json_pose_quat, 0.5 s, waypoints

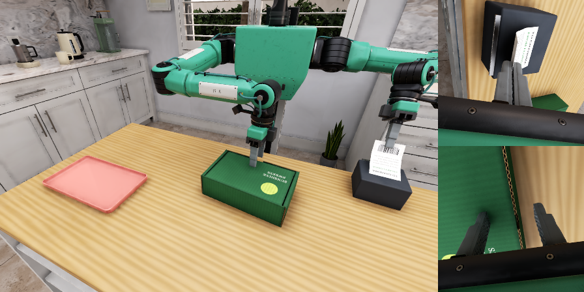R 556 50 82, 6 -1 -100, -99 16 -6, 56. L 431 423 143, 47 -6 -88, 88 -10 47, 0. Base. Camera 1108 124 471, -79 -29 -53, -35 94 0
{"right": {"position": [0.556, 0.050, 0.082], "rotation": [0.018, -0.647, 0.762, -0.024], "gripper": 0.056}, "left": {"position": [0.431, 0.423, 0.143], "rotation": [0.182, 0.723, 0.647, 0.159], "gripper": 0.000}, "base": [0.000, 0.000, 0.000]}

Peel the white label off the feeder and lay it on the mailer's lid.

{"right": {"position": [0.557, 0.050, 0.081], "rotation": [0.017, -0.647, 0.762, -0.023]}, "left": {"position": [0.431, 0.422, 0.210], "rotation": [0.181, 0.724, 0.647, 0.159]}}
